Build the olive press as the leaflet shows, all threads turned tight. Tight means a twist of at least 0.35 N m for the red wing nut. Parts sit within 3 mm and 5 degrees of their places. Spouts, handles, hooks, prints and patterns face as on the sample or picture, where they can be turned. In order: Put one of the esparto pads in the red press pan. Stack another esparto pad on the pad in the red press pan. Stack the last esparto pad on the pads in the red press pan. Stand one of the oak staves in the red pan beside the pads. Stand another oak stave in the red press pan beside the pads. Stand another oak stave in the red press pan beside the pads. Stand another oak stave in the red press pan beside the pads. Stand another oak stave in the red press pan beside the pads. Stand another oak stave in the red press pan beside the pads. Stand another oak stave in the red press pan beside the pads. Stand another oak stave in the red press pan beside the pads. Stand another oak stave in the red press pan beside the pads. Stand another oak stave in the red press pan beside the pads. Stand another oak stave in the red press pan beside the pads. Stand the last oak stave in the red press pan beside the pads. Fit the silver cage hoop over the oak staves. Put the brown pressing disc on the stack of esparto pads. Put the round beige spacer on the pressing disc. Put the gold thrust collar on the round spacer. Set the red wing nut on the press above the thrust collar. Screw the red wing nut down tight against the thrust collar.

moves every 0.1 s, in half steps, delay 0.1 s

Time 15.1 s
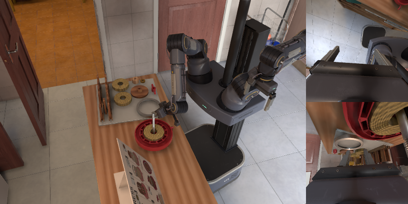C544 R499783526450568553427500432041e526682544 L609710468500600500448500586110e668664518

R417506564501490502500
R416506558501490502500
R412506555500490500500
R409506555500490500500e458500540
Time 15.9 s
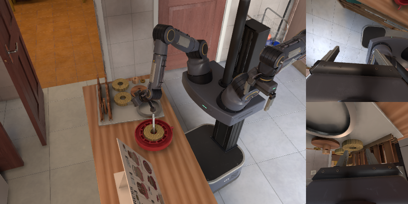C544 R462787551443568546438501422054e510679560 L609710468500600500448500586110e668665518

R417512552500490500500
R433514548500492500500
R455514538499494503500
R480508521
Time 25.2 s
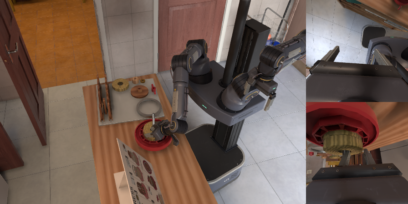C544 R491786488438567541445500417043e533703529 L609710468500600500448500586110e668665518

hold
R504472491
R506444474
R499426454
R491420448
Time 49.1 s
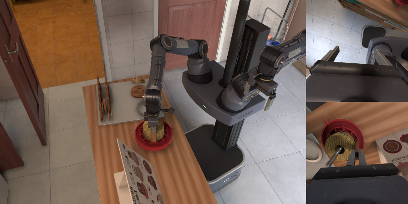C544 R497771478500600500497500400010e508691552 L609710468500600500448500586110e668664518

R501508502
R499508503
R501508502
R502510503
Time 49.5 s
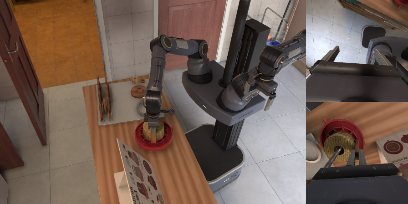C544 R498773477500600500497500400010e508692552 L609710468500600500448500586110e668664518

R502508503
R501508502
R501508502
R501506502
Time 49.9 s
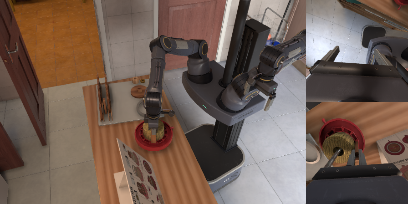C544 R498775478500600500497500400010e507692552 L609710468500600500448500586110e668664518

hold
hold
hold
R501498502500500500511
hold
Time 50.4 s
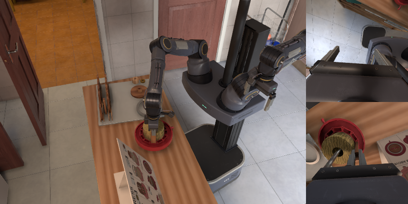C544 R498776478500600500497500400010e507693551 L609710468500600500448500586110e668664518

hold
hold
hold
hold
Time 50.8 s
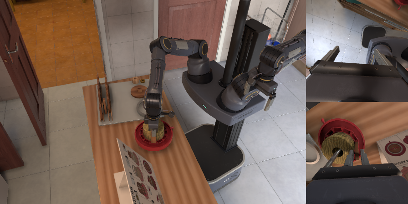C544 R498776477500600500497500400021e507693551 L610710468500600500448500586110e668664518

R486490504
R462476506
R439466510499504498500
R426466520498510497503
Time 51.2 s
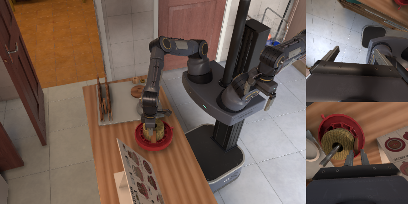C544 R492773478500600500497500400021e507693552 L610710468500600500448500586110e668664518

R426476531499520494500
R433490543499528491500
R439498551498534489500
R444502551497536490500
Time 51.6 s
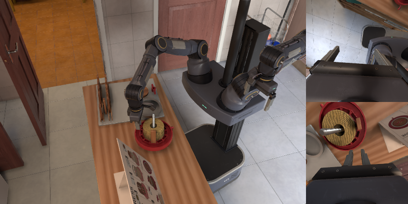C544 R477769485506600499480500402024e502695557 L609710468500600500448500586110e668664518

R444502551497536490500
R444502551497536490500
R444502551494536490500
R443502549494534490500
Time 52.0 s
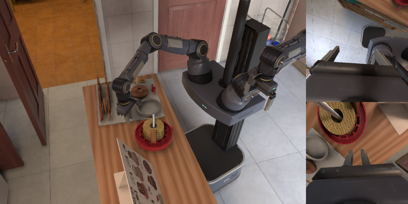C544 R465770495512599494455500411024e495695565 L609710468500600500448500586110e668664518

R443500549495534491500
R441502550493536492500
R442502547493536492500
R442502547493534492500
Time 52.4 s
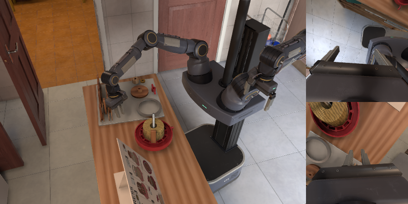C544 R452771506516598485433500426024e490697574 L609710468500600500448500586110e668664518

R444502546492534493500
R440500548490536494500
R442500547492536493500
R440500548490536494500
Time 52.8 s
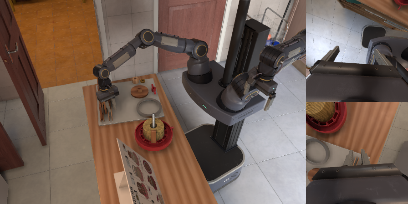C544 R440771516516595475416500445024e487700582 L609710468500600500448500586110e668664518

R440504548491536496500
R440506548491534496500
R446510543491532496500
R454512536492528498500
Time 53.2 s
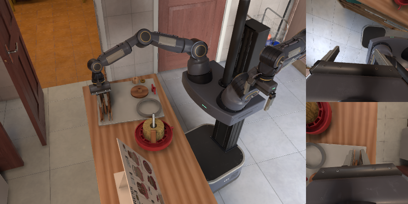C544 R426772526512593465405500469024e484703589 L609710468500600500448500586110e668664518

R470508524493520500500
R488504511
hold
hold
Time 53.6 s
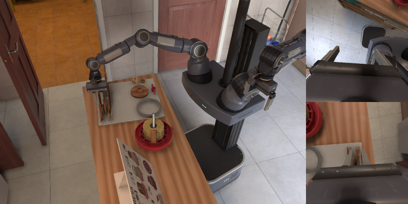C544 R421774530508591460402500481024e482706593 L609710468500600500448500586110e668664518

R501498502
R501508502
R502528499500502500500
R501542497
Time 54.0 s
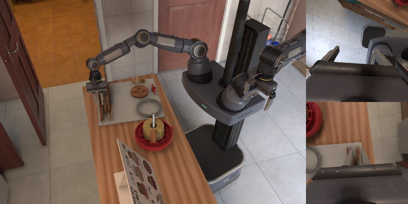C544 R421776530508591460402500480024e482706593 L609710468500600500448500586110e668664518

R501544497503502501500
R502532499
R502516499
R503506501
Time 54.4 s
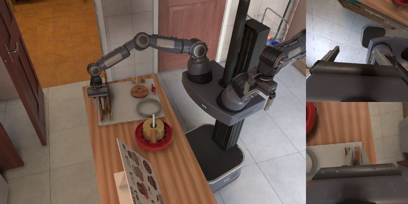C544 R421784529507592461402500482024e481710592 L609710468500600500448500586110e668664518

hold
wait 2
R501498502500500500476
hold
hold
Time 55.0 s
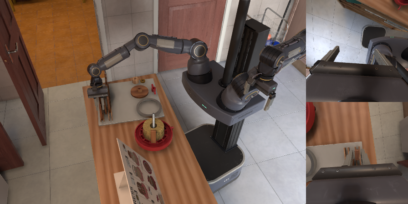C544 R421784529507592461402500482024e481711592 L609710468500600500448500586110e668664518

hold
hold
hold
R503494501
R503488501
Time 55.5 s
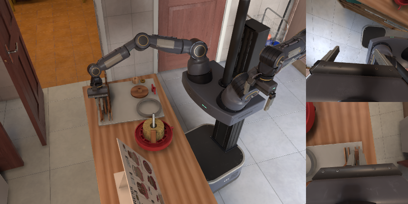C544 R421784529507592461402500482010e481711592 L609710468500600500448500586110e668664518

R500486500
hold
hold
R503498501
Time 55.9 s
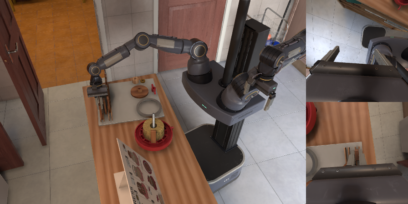C544 R421782529507592461402500482010e481710592 L609710468500600500448500586110e668664518

hold
hold
R501474502
R503448501498502501500
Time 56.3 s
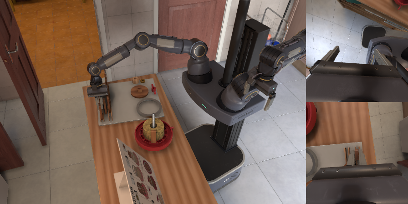C544 R421782529507592461402500482010e481710592 L609710468500600500448500586110e668664518

R509436492498504501500
R520444482500508500500e510464506
R541464458500516500500
R561484437500526500500
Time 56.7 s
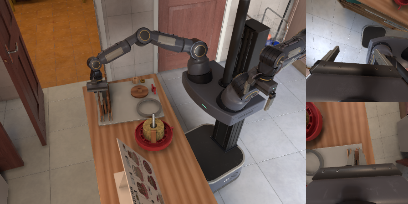C544 R423771527506592460401500485010e483703593 L609710468500600500448500586110e668664518

R572494429500530500500
R573496426500532500500
R574496425500532500500
R574494425500532500500
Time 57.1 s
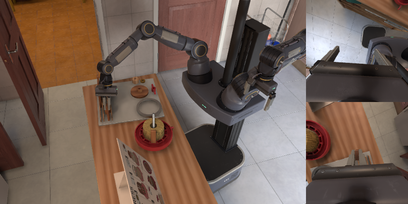C544 R436769512497592460400500506010e489691590 L609710468500600500448500586110e668664518

R574494425500532500500
R574496428500532500500
R572498429500532500500
R573498426499534498500
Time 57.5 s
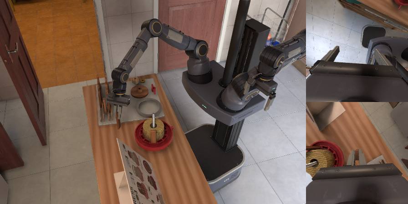C544 R451769496488592462404499529010e497682578 L609710468500600500448500586110e668664518

R572498429500532500500
R575498429500532500500
R578498432500534500500
R579498436500532500500
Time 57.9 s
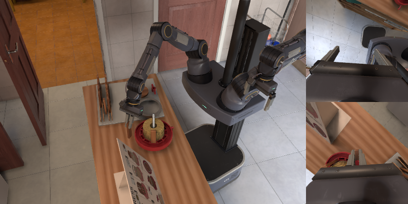C544 R467769480479592466414500551010e510678562 L609710468500600500448500586110e668664518

R583498443500532500500
R589498451500534500500
R597498467498534501500
R600498486498534501500
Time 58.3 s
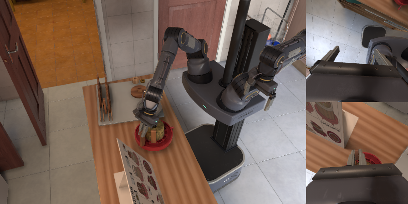C544 R484769467472592472429499570010e527677548 L609710468500600500448500586110e668664518

R597498511500532500500
R588500528501530497500
R552504546499522498500
R514508557500512500500
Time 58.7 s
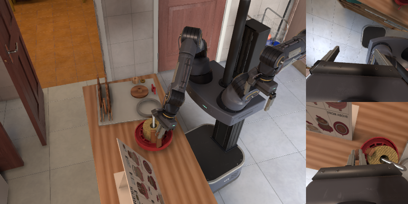C544 R505769467466592479447499585010e545673543 L610710468500600500448500586110e668664518

R488510555
R480508546
R485504527
R494500510
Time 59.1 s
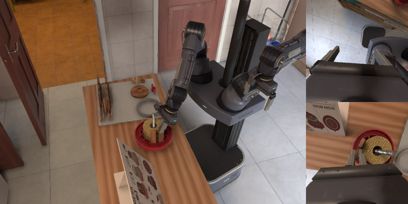C544 R505771478465592481452500588010e547669547 L609710468500600500448500586110e668664518

hold
hold
hold
R501502502
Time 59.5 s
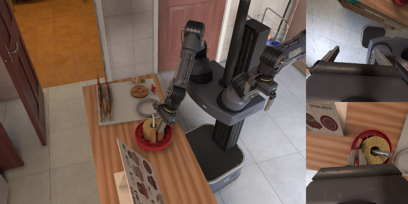C544 R504771479465592481452499588010e547668547 L610710468500600500448500586110e668664518

R501506502
R501508502
R499508503
R499508503
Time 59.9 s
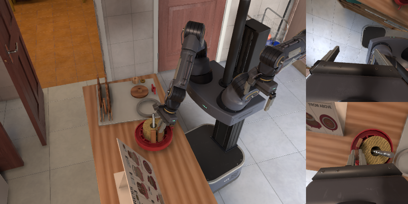C544 R505773479465592481452499588010e547669547 L610710468500600500448500586110e668664518

R501508502
R501508502
R501508502
R501508502
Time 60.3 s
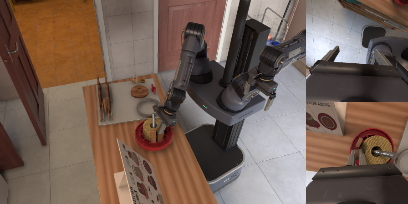C544 R504775479465592481452499588010e547670546 L610710468500600500448500586110e668664518

R501508502
R501508502
R499506503
R499504503
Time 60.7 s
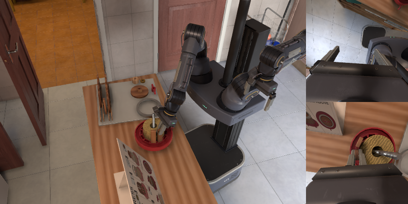C544 R504777479465592482452499588010e547671544 L610710468500600500448500586110e668664518

hold
hold
hold
R501498502500500500511
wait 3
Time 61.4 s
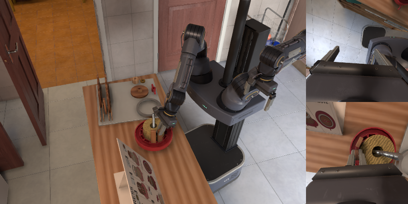C544 R504777479465592482452499588010e547671544 L610710468500600500448500586110e668664518

hold
hold
R501482502
R501456502
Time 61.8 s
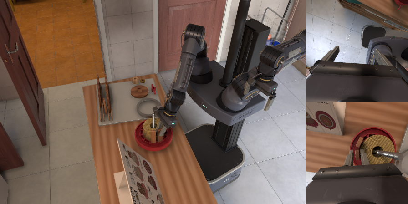C544 R504777479465592482452499588021e547671544 L610710468500600500448500586110e668664518

R498428504
R491408505
R467420507501504497500
R430458510502506496500
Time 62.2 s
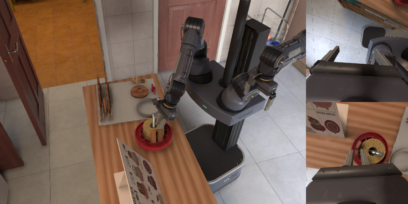C544 R503761479465592481452500588021e547665551 L610710468500600500448500586110e668664518

R405490515501508495500
R394500520501510495500
R400502530502510496500
R404506541502508496500
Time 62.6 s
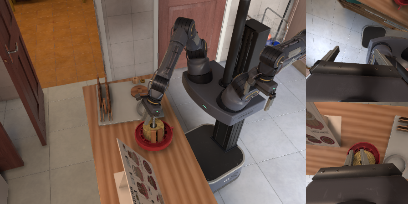C544 R483759482467593485458500591021e535667553 L609710468500600500448500586110e668664518

R413510553501508495515
R418512566501510495500
R422514573501510495500
R428516579502508496500
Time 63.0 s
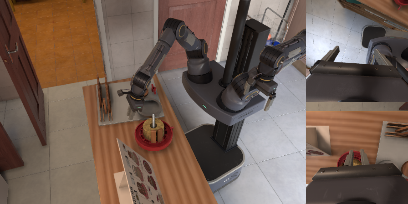C544 R464761494470595489464500593021e524670557 L609710468500600500448500586110e668664518

R431518581502508496500
R438516582500508496500
R436518585501510495500
R438518584501510495500
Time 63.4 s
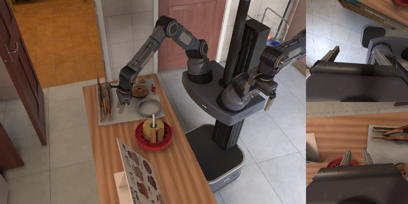C544 R450765511473596491470500595036e515672565 L609710468500600500448500586110e668664518

R438518584501508495500
R437518587502508496500
R438520584502508496500
R436522581501510495500
